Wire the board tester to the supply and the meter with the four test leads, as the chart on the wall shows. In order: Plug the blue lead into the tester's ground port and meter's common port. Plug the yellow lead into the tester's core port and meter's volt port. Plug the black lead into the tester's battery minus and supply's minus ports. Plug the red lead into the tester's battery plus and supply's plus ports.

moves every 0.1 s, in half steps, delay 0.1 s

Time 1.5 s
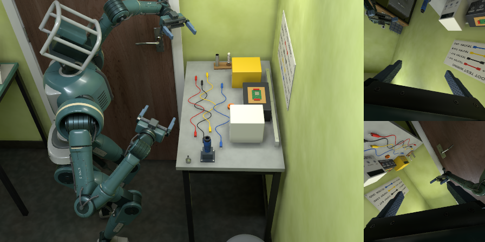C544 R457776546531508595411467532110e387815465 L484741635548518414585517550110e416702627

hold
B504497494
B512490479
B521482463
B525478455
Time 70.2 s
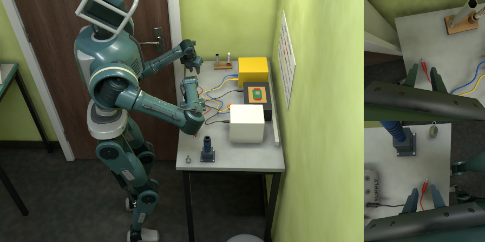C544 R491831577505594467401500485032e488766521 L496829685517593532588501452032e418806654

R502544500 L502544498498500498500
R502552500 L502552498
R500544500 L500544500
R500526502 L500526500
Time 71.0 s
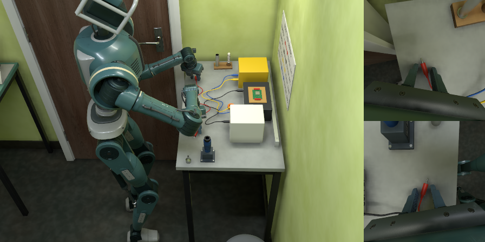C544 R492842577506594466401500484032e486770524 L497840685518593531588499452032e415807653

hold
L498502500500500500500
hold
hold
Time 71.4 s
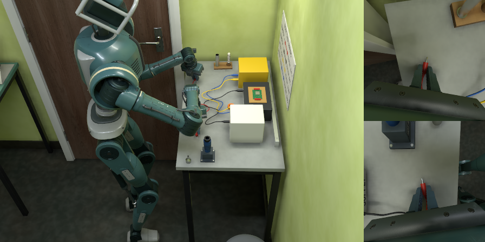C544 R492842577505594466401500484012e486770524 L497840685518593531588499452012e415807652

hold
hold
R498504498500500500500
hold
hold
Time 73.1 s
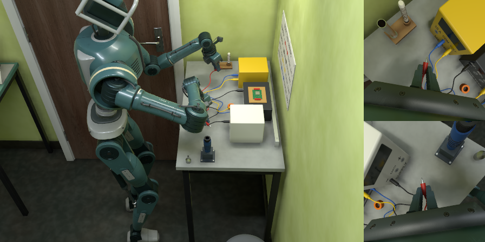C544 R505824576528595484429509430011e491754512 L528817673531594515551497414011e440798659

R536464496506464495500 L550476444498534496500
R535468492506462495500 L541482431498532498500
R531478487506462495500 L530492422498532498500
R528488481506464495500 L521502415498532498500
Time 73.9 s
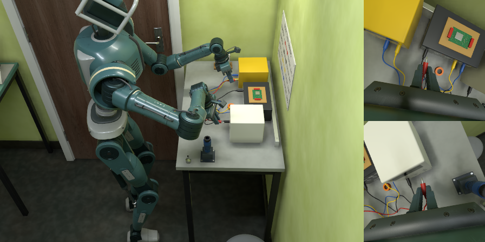C544 R518818570536593509477518404011e487744495 L542815642536593496505494400011e452792652

R507526489504476498500 L508524459498520498500
R502520498502484498500 L504522479498514500500
R500510502 L501514494498508500500
R500504502500498500500 L500506498
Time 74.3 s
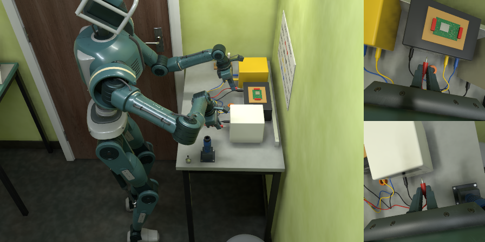C544 R519823568535592517493520402011e484745490 L543820634535593490491493401011e452792649

hold
hold
hold
R504510500 L504512502
R506524499 L508526501
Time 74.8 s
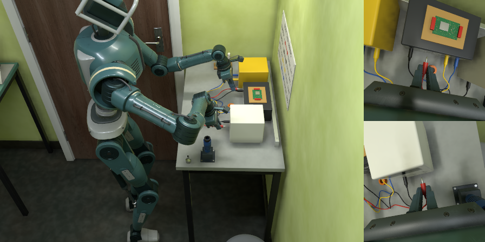C544 R519823568535592517493520402011e484746490 L543820634535593490490493401011e452792649

R510542499 L512542501
R514550498 L514550502502498500500
R514542498 L514542502
R512526499502500500500 L512526501
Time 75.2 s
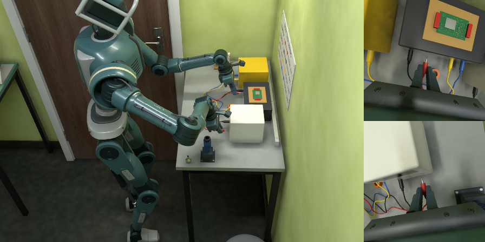C544 R521831568535592517493520402011e484749492 L546828634535593490491493401011e453792649

R512512501 L512512499
R514504498 L514504498
R516500500 L516500498
R518500498 L516500498
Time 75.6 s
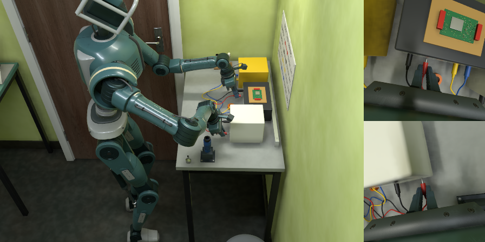C544 R523835568535592517493521403011e484751493 L548832634535593491491494401011e455790648

R518500498
hold
hold
R516500498 L514500498
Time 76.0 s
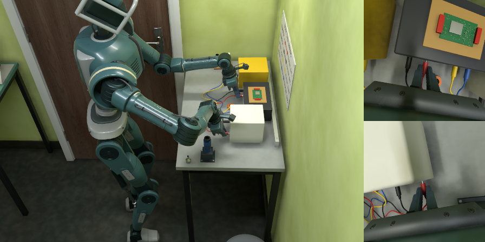C544 R525834568534592518493521403011e485751494 L550832634535593491491494401011e456789648

R526500497 L524500497
R532500496 L530500497
R538500498 L532500496
R540500498 L532500498
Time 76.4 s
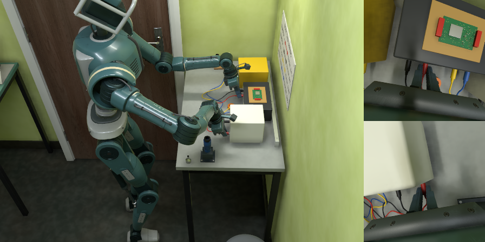C544 R526834568532593518493521402011e485751494 L551832634533594491492494401011e459787647

R536500498
R526500499 L522500500
R522500500 L514500498
R520500500 L514500498
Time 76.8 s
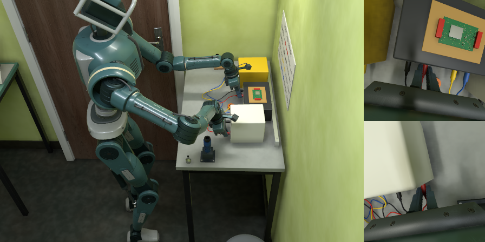C544 R527835567532593517493521402011e485751495 L552832634532594491492494401011e460786647

L514500498
hold
hold
R512498499500498502500
R506498499501494510500
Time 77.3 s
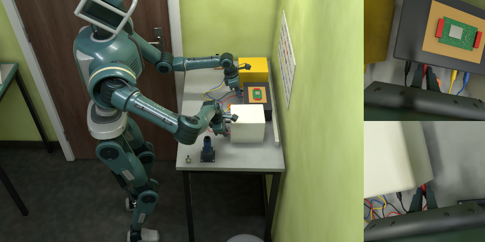C544 R527835567532593517493521402011e485751495 L552832634533594491492494401011e459787647

R504498500501494508500
hold
hold
R510500501
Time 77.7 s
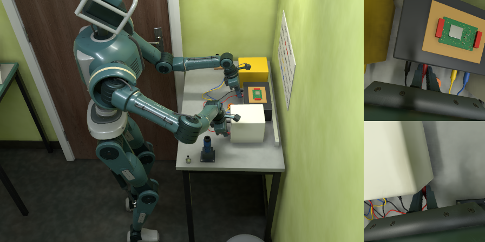C544 R527834567527594519495521402011e486749495 L552832634533594491491494401011e459787647

R516500500
R524500499
R528500499
R530500499
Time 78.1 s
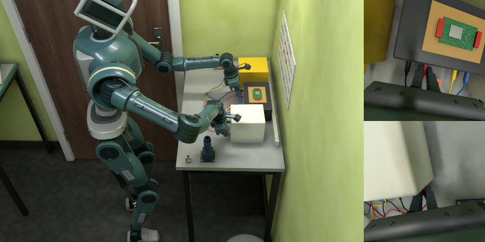C544 R527834567525595519495521402011e486749495 L552832634533594491491494401011e459787647

hold
R516500500
R508500501
hold
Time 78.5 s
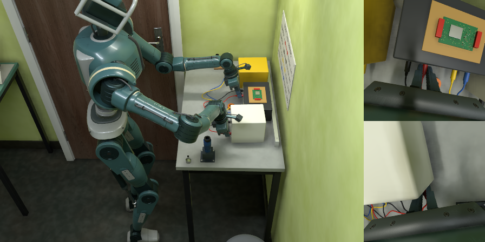C544 R528834567526595519495521402011e486749495 L552832634533594491491494401011e459787647

hold
R504500500500500500513 L508500499500500496513
R500500500 L502500502500500498500
L494504501500500502500
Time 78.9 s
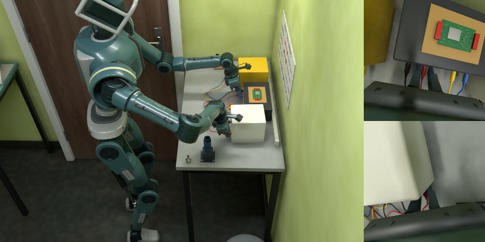C544 R529834567526595519494521402021e486749495 L553832634534594491491494401022e459787647

hold
hold
hold
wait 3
R498488496498500500500 L498488502
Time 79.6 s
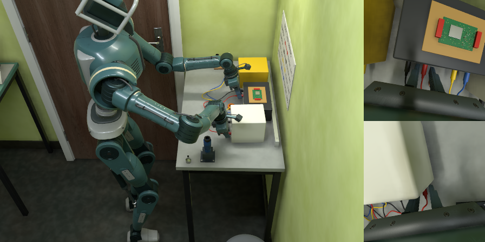C544 R528834567526595519495521402024e486749495 L552832634534594491491494401024e458787647

R491470495494500499500 L492470503502500500500
R473450491490500497500 L474450505504500498500
R454436487485500496506 L454436505504500498506
R440430485483500494500 L442430506506500497500
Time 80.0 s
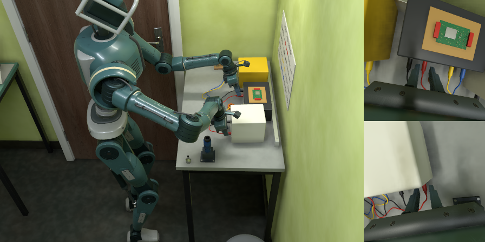C544 R526828566527595515495517402024e486746493 L549826634534594492491495400024e457789648

R436432485483500494500 L440432507506500497500
R442446488483500496500 L446446506504500500500
R455460491485502496500 L456460505504500500500
R473484495 L474484503
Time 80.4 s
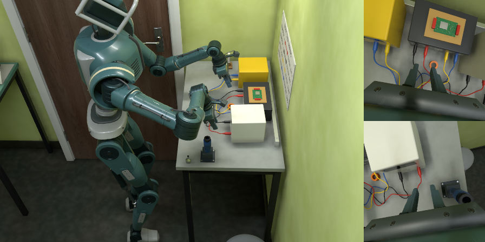C544 R513814563531595503495505400030e485739490 L537812636536593496492498400030e450794651

R488504497494500499500 L490504499
R496510498 L498510500
R500506500 L500508500
hold
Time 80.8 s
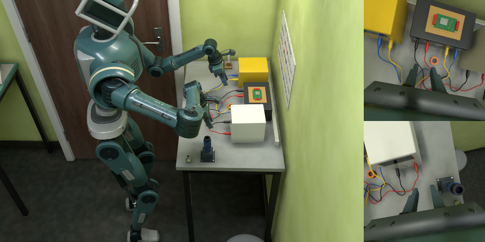C544 R509813562533594498495500400030e486739491 L534811636537593497492500400030e448795651

R500502500
hold
L500500500502500500500
hold
hold
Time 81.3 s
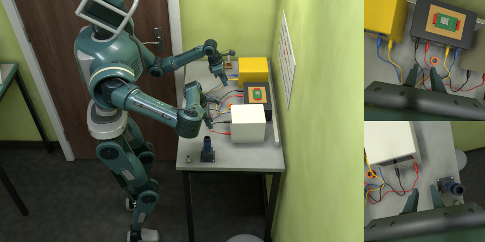C544 R509813562533594498495500400030e486739491 L534811636537593497492500400030e447795651

hold
hold
hold
hold
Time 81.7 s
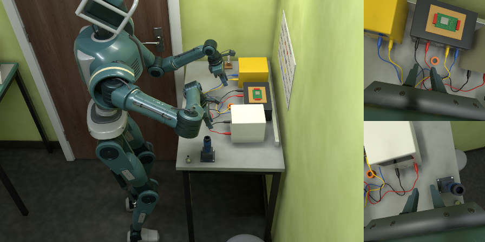C544 R509813562533594498495500400030e486739491 L534811636537593497492500400030e448795651

hold
hold
hold
hold
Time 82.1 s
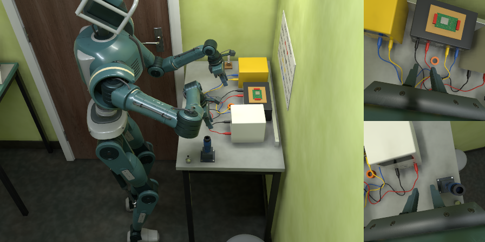C544 R509813562533594498495500400030e486739491 L534811636537593497492500400030e448795651

done
